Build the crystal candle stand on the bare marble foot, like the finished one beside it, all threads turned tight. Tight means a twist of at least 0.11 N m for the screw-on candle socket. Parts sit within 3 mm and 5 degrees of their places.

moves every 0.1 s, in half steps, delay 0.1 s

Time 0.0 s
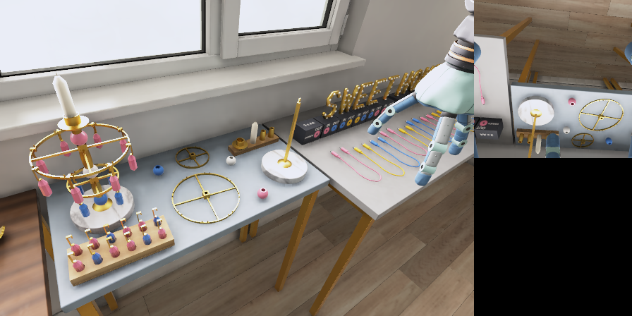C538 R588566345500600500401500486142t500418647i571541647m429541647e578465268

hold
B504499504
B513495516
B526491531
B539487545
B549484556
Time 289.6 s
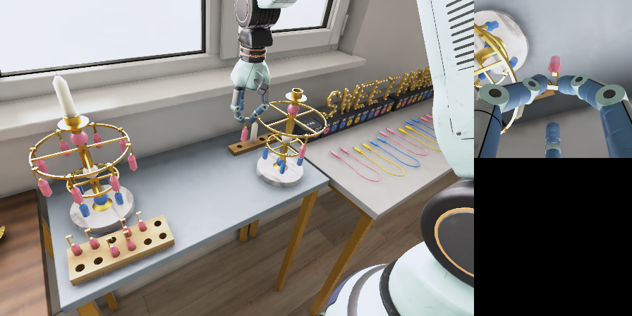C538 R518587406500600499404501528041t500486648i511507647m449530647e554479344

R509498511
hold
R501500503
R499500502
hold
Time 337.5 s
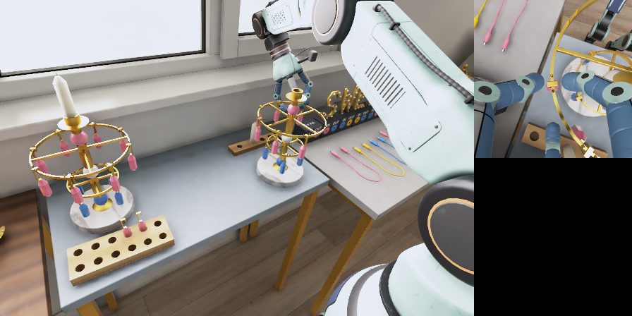C538 R559591436548580464416530455049t500481646i516509647m449530647e553520379

hold
hold
hold
hold
R500490500
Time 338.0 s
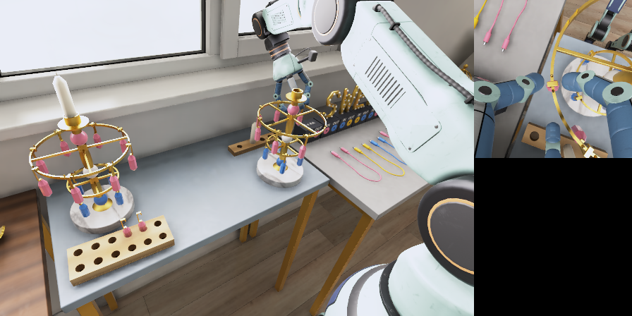C538 R559591436548580464416530455049t500481646i516509647m449530647e553520379

R499476502502498501500
R488458511507488500500
R472442520516474499500
R454426529526458501500
R439420526532444503500
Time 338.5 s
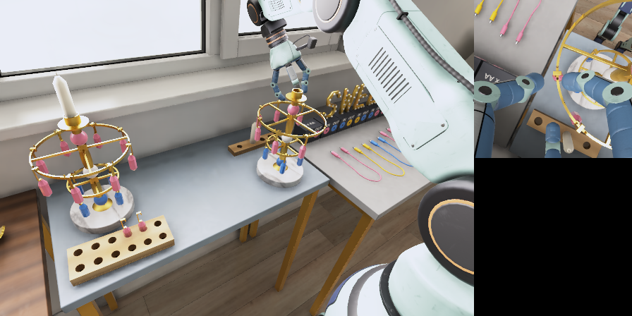C538 R553579441552583482425535444049t500481646i516509647m449530647e550509372

R426440491528436502500
R419470449518436502500
R422498420509442501500
R429516405503450499500
R437526401499456497500
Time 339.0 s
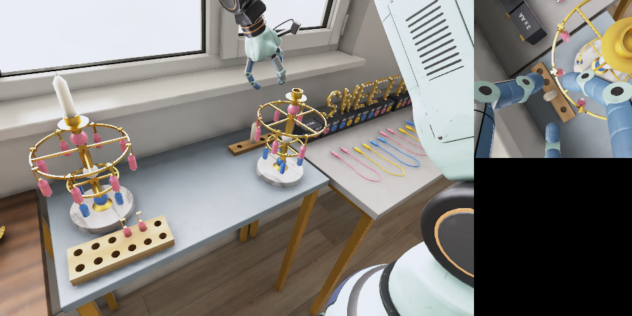C538 R533572428549584524464544418049t500481646i516509647m449530647e547484348

R435528400499456497500
R435526400499454497500
R437526398498456499500
R437526398498456499500
R436526403500456500500
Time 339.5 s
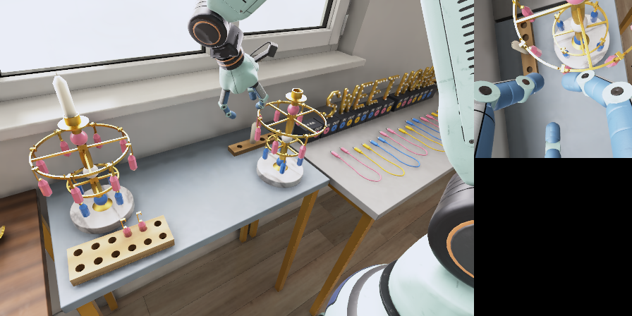C538 R516580401537583543502545411049t500481646i516509647m449530647e546475331

R436528403501456498500
R439528402499456497500
R438528404499456497500
R434528406498454499500
R429534412498450496500
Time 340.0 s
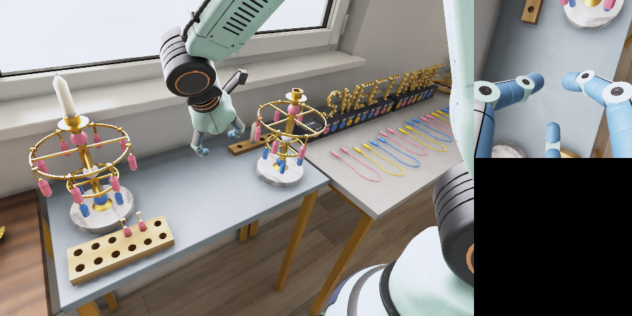C538 R498587375517581556540546421049t500481646i516509647m449530647e543473320

R425540419499448494500
R422548427497444493500
R419552434497442491500
R415558444498440489500
R413562450501438488500
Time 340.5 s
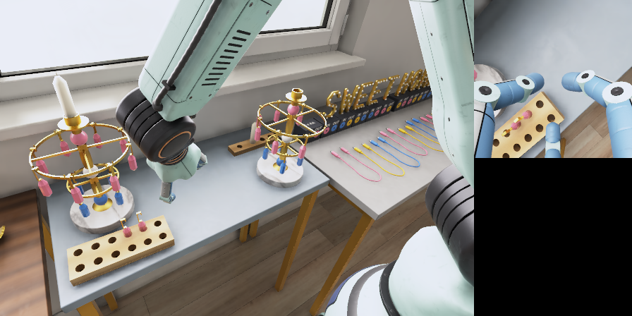C538 R476600356494582558578540452049t500481646i516509647m449530647e530479315

R412562454504438488500
R415560458505440486500
R425552465505448489500
R440542474505458493500
R461528483502470497500
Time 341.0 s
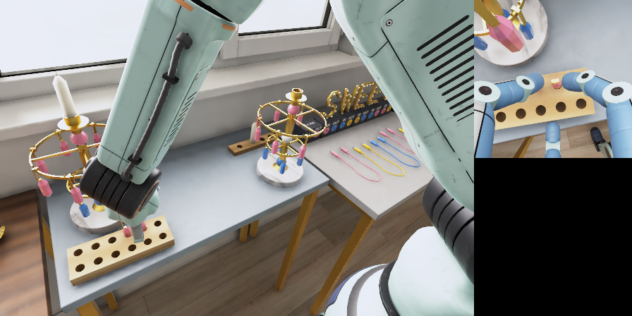C538 R455615344475581553595530499049t500481646i516509647m449530647e515490313

R477516491501482498500
R488508496501492498500
R493502500
hold
hold
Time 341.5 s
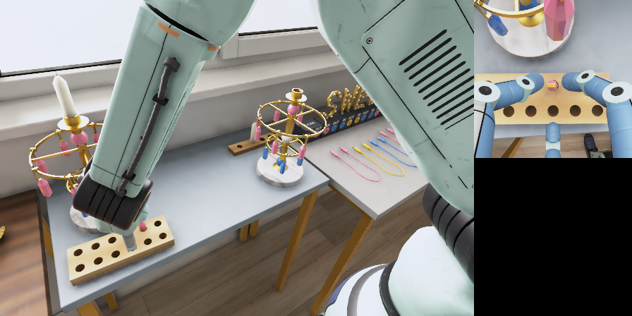C538 R451617343472581551595529507049t500481646i516509647m449530647e513492312

hold
R500514500
R498526499
R498530499500502500500
R498528499
R501518498
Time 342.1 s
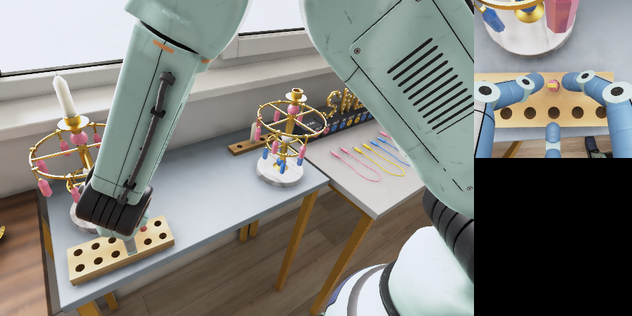C538 R451622343472581552596529506049t500481646i516509647m449530647e510496313

hold
R500500500
hold
Rt500503500i497499500
hold
Rt500503500
